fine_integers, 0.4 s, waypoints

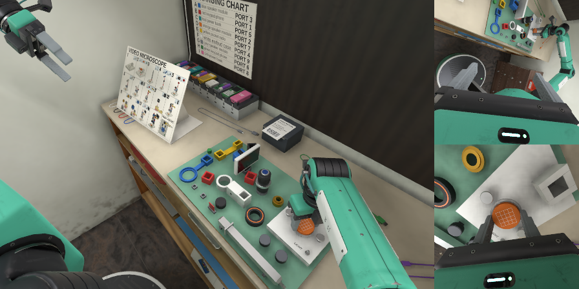R 522 -496 50, 0 -1 -100, 66 -75 1, 52. L 405 145 406, 13 -64 -76, -17 -77 62, 110. Camera 132 -470 651, 62 40 -68, 52 -85 -3
52215,-49618,5049,29317,11066,-74,5180,40499,14468,40626,24381,-1562,2358,11000

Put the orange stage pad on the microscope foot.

52190,-49603,4440,29314,11068,-67,4226,40524,14459,40620,24372,-1558,2360,11000
